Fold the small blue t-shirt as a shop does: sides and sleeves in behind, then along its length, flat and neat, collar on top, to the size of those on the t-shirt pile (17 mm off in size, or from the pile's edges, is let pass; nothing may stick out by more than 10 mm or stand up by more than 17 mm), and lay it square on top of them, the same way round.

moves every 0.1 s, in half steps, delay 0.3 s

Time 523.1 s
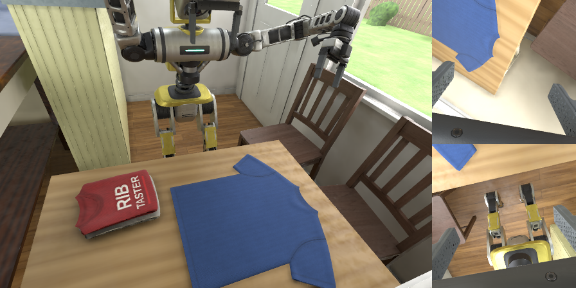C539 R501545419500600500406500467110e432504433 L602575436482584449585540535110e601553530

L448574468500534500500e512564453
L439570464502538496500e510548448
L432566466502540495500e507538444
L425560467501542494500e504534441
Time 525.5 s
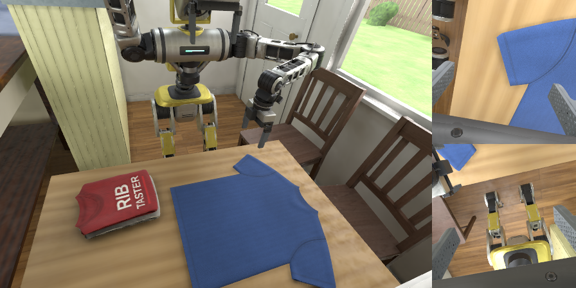C539 R501545419500600500406500467110e432505433 L544624416494600499538501408110e597564469

hold
hold
hold
R497514492500506500497 L500502500500500500497
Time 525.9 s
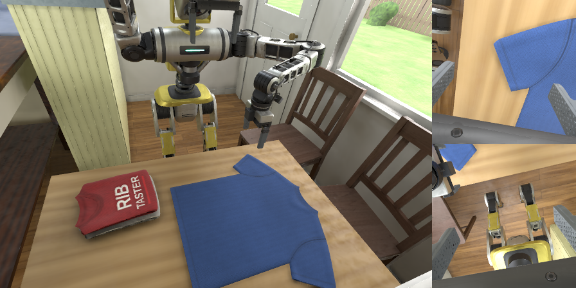C539 R501545419500600500406500467110e432504433 L545625416500600500533500406110e595561467

R492530483500514500494 L500506500500500500494
R490542478500520500500 L500508500
R488546477500522500496 L500508500500500500496
R489548475500522500500 L500508500
R488552473500524500495e490506493 L500510500500500500495
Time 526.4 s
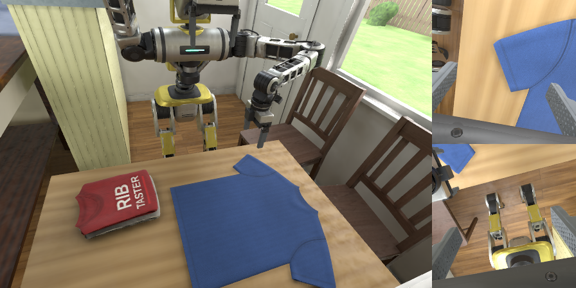C539 R500548417500600500404500472104e431505432 L545626416500600500533500406104e595562467

R487558470500528500500e490506493 L500512500
R486560468500528500495e490508489 L500512500500500500495
R484564467500530500500e490514478 L500510500
R483566464500532500494e488524468 L500512500500500500494
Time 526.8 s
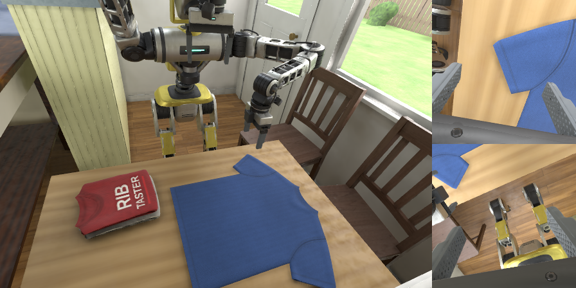C539 R498559412500600500401500488095e428506429 L545627416500600500533500406095e595563467

R483568464500532500500e490526469 L500512500
R483570464500532500495e493520475 L498512499500500500495
R483570464498532499500e496520474 L500512500
R482572461498534499494e492532464 L500514500500500500494
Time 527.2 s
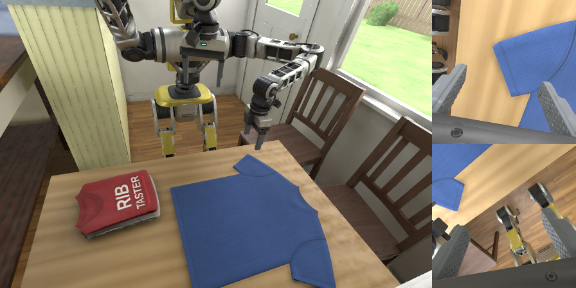C539 R495573405500600500401500511084e426510424 L545630416500600500533500406084e595564467

R482574461500534500500e489546456 L500514500
R482574461500534500495e487552455 L500514500500500500495
R482574461500534500500e491548461 L500514500
R484574462500534500494e490550463 L500514500500500500494
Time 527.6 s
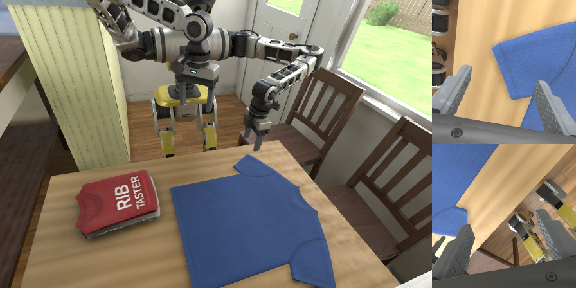C539 R491588397500600500406500535073e424515418 L545633416500600500533500406073e595565466

R484572462498534499500e488558462 L500512500
R484570462498534499495e490554467 L500512500500500500495
R483568464500532500500e492552473 L500512500
R483568464500532500495e493552475 L500512500500500500495
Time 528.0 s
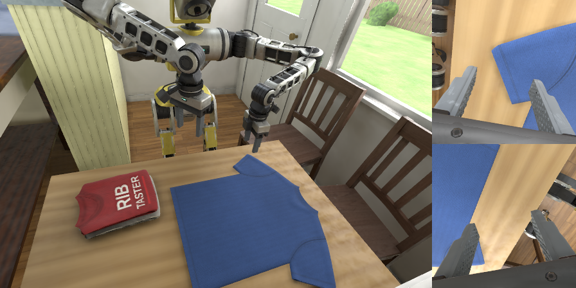C539 R487604389500600501418500558062e422526409 L545636416500600500533500406062e595566466

R485566465500530500500e491556476 L500512500
R486562468498528499496e496550481 L500512500500500500496
R487558470498528499500e499540487 L500512500
R486554472500526500497e501538487 L500510500500500500497
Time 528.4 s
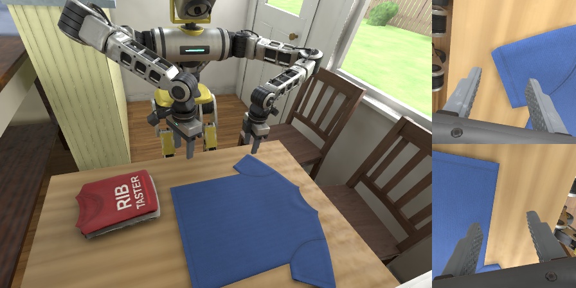C539 R484620381500600500435500576052e420538402 L545638416500600500533500406052e595568466

R487550475500524500500e500536489 L500508500
R489546475500522500497e504532491 L500508500500500500497
R490542478499518502500e503532493 L500508500
R493534482497516501500e496534494 L500506500
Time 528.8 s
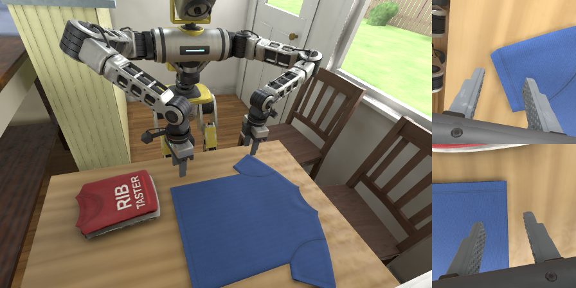C539 R481632374500600500452500588045e420548399 L545641416500600500533500406045e594569466

R496520489498510499500
R497506497 L500500500
hold
hold
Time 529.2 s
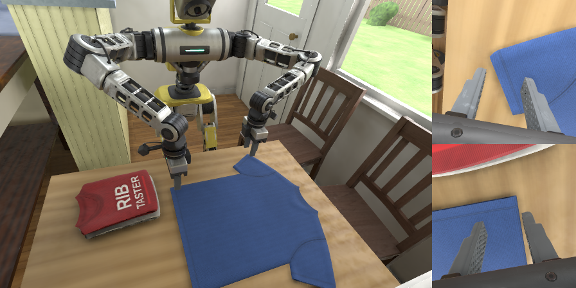C539 R479641369499600500466500594042e420555397 L545642416500600500533500406042e594569465

R501508498 L501508498
R501516498 L503516497
R503522499 L504522495
R501524498 L504524495
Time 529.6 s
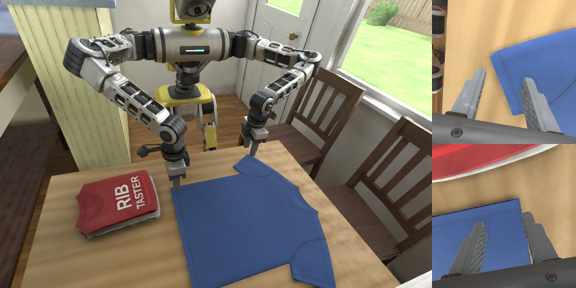C539 R478642369500600500467500594042e419556397 L545643416500600500533500406042e594569465

R501524498 L504524495
R501524498 L502524495e496502494
R503522497 L502522495e494506493
R501518498 L503516497e497504497
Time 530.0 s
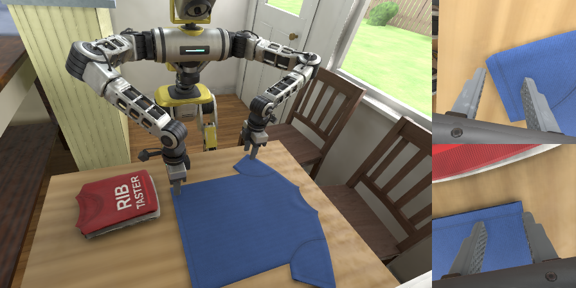C539 R479646368500600500467500594042e421559397 L545647415500600500533500406042e594572465

R501510498 L503510499e500502500
hold
hold
L500502500
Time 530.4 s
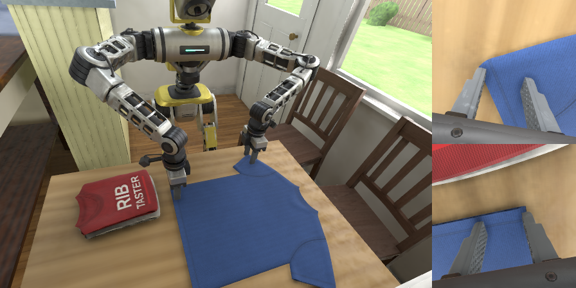C539 R479651368500600500467500594042e422561396 L546651414500600500533500405042e593573464

hold
R500502500 L500504500
R500506500 L500506500
R500508500 L500508500
R500508500 L500512500
hold
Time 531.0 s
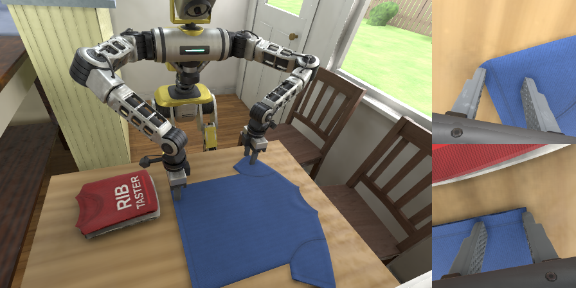C539 R479652368500600500467500594042e422562396 L546652414500600500533500406042e593573464

hold
R500506500502500501492 L500510500500500500492
R500504500502500501490 L500508500500500500490
R499504502502500501496 L502508501500500500496
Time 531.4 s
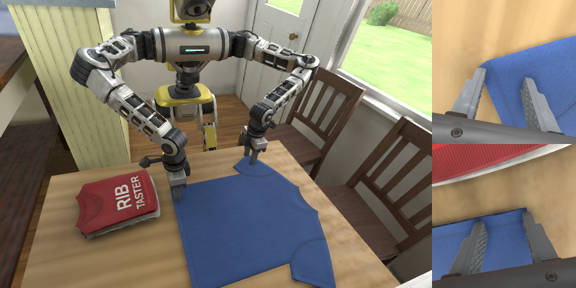C539 R479652368500600499467501594042e422562396 L546652414500600500533500406042e593573464

hold
hold
R500504500500500500495 L502508501500500500494
hold
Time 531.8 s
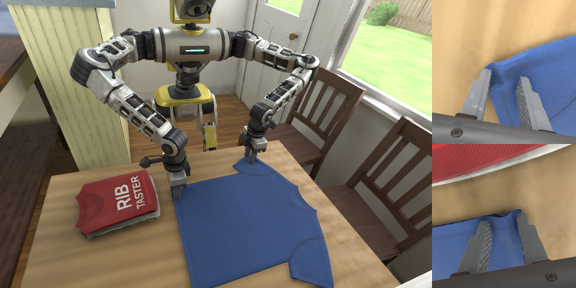C539 R479652368500600499467500594030e422562396 L546652414500600500533500405031e593573464

hold
R499504502502500501494 L501508503501500498495
hold
hold
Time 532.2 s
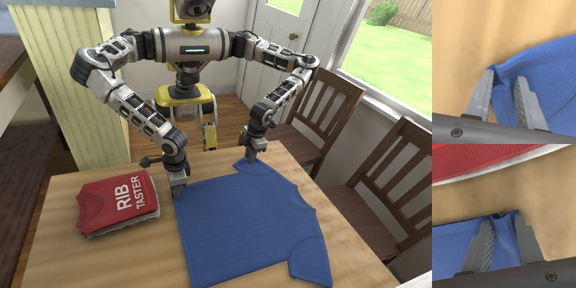C539 R479652368500600499467501594025e422562396 L546652414500600499533500405025e593573464

R500504500502500501495 L502508501502500501494
hold
hold
hold
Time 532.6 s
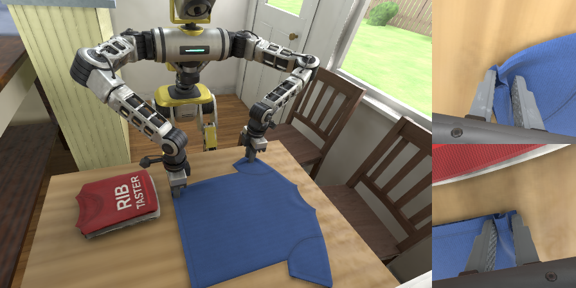C539 R479652368500600499467500594015e422562396 L546652414500600500533499405015e593573464

R499504502500500500495 L501508503500500500495
hold
hold
hold
R500506500502500501497 L502508501501500498497
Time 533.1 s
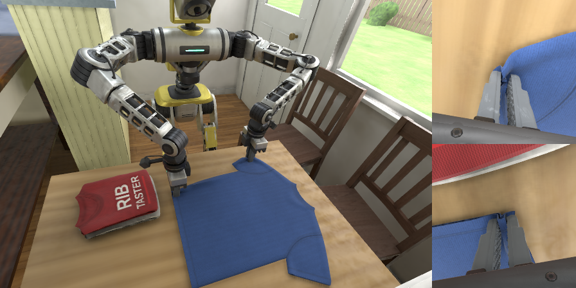C539 R479652368500600500467500594009e423562396 L546652414500600500533500405009e593573464

hold
R500504500500500500503 L502508501502500501504
hold
R498504499500500500495 L501508503500500500495
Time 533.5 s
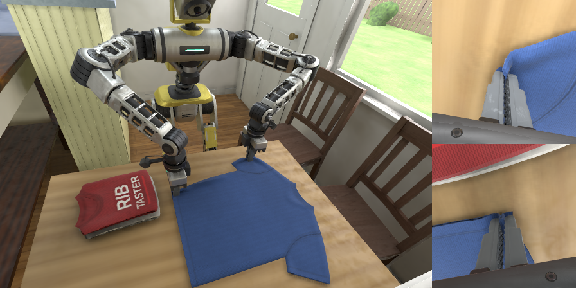C539 R479652368500600500467500594005e423562396 L546652414500600499533499405004e593573464

hold
hold
hold
hold
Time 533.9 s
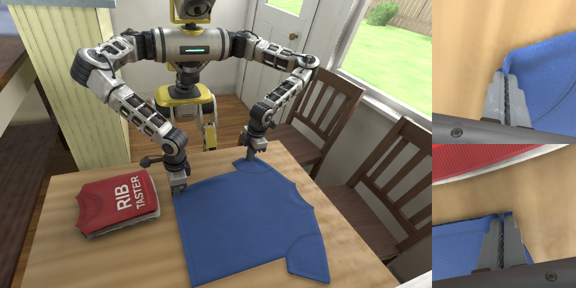C539 R479652368500600499467501594003e423562396 L546652414500600499532499405002e593573464

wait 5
R499496502 L501500503
R498488504 L500490504
R499482502 L498484504
R499480502 L498480504
R498480504 L498480504
R498482504 L499480502
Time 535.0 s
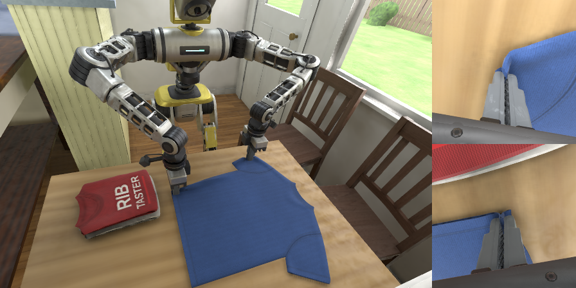C539 R479650368500600499467500594003e422561396 L546651415500600500533500405002e593573464

R499488502 L499488502
hold
hold
hold
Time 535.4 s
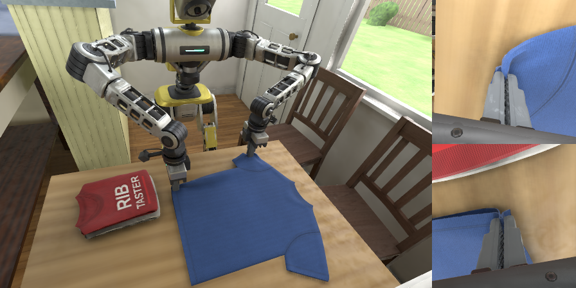C539 R479646369500600499467501594003e421559397 L546646415500600499533499405002e594571465

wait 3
R497500507 L497500507
R495500515 L495500515
R493500521 L493500521
R491500525 L491500525
R490500528 L490500528
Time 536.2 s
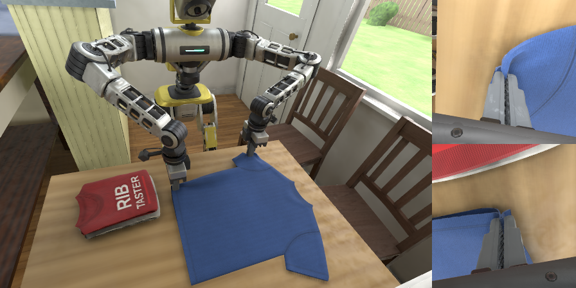C539 R478646369500600500467500594003e420559397 L545646416500600500532500405002e594571465

R490500528 L489500530
R489500530 L491500531
R490500533503500499500 L490500533502500501500
R487500534e477508503 L487500534
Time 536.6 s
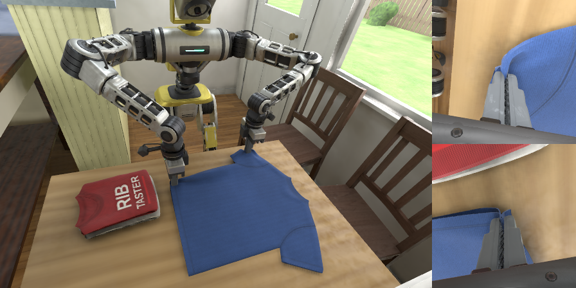C539 R477646375500600499467501594003e417557397 L544646421500600499532499405002e596571467

R488500532e477510503 L488500532
R488500532 L491500531
R491500531 L491502531
R490500528 L489502530
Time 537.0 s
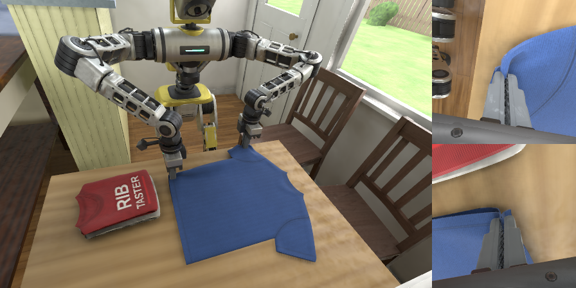C539 R474646381500600500467500594003e413557398 L541646428500600500533500405002e597571470

R490500526 L490500526e501494503
R492500523 L492500523
R495500517 L495500517
R496500509 L498500510
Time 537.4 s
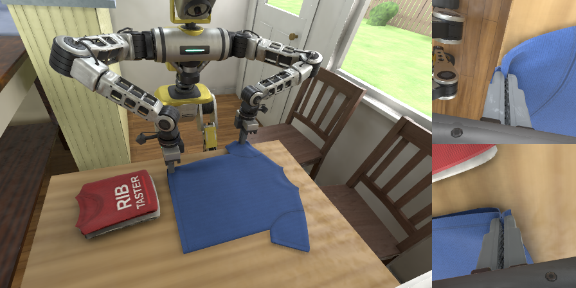C539 R472646388500600500467500594003e409557399 L539646434500600500533500405002e598572472

L498500504
hold
hold
hold
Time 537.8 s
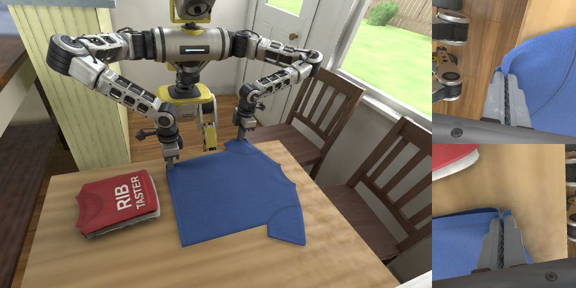C539 R471646392500600500467500594003e408556399 L538646438500600500533500405002e598571472

R501498498505500502500 L501484494502500501500
R503496499509500504500 L503470488506500501500
R503496497511500505500 L505462483508500501500
R502496495513500506500 L505464483507500503500
R501496494514500504500 L506464481507500503500
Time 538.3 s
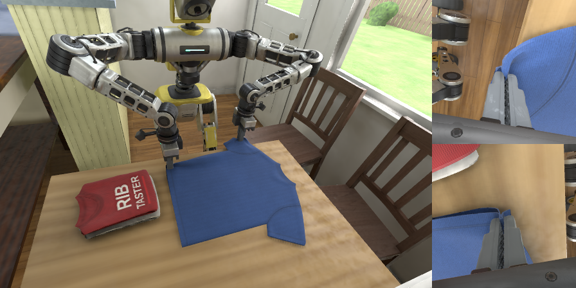C539 R471646392500600502467498594003e408556399 L538645438499600500533501405002e598570472

R502494495512500503500 L508468477507500503500
R502496495511500505500 L510470474508500501500
R503496493513500506500 L510470472508500501500
R503496493514500504500 L509472469507500503500
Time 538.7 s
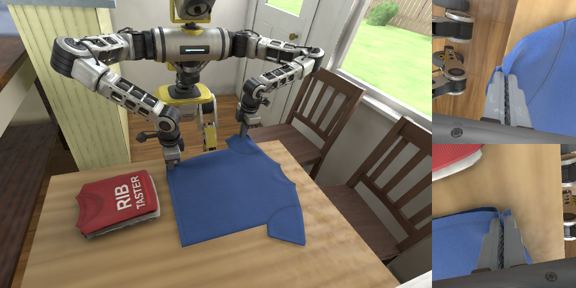C539 R471645391496599511467489594003e410557398 L539637434498600506533507406002e598567471

R503496493514500504500 L510476467507500503500
R501496492511500505500 L514480464507500503500
R501498492511500505500 L514482463508500501500
R503498493514500504500 L513484462508500501500
